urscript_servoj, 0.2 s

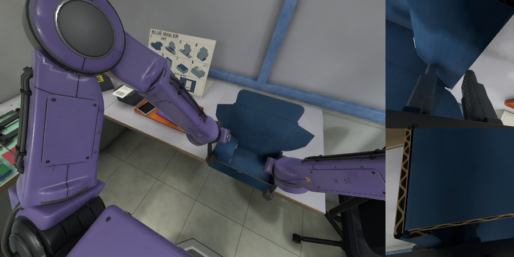R joints 138 4 27 120 52 37 -64, 519 -105 26, 59 0 -81, 1 100 1, 14. L joints 147 6 20 125 26 23 -27, 531 114 74, 65 -18 -74, -1 97 -24, 34. Torso joints 681. Base. Camera 117 36 575, 59 31 -75, 46 -89 0
servoj([2.4008, 0.0709, 0.4746, 2.0886, 0.9011, 0.6477, -1.1148]) # right
rq_move(218) # right
servoj([2.5742, 0.1106, 0.3451, 2.1769, 0.4457, 0.4069, -0.4633]) # left
rq_move(162) # left
set_torso([0.681])
set_base([0.000, 0.000, 0.0000])

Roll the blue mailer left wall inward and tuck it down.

servoj([2.3757, 0.0724, 0.4747, 2.0942, 0.7942, 0.6842, -1.0507]) # right
rq_move(230) # right
servoj([2.5240, 0.2115, 0.3958, 2.1654, 0.5882, 0.4663, -0.7272]) # left
rq_move(161) # left
set_torso([0.680])
set_base([0.000, 0.000, -0.0001])
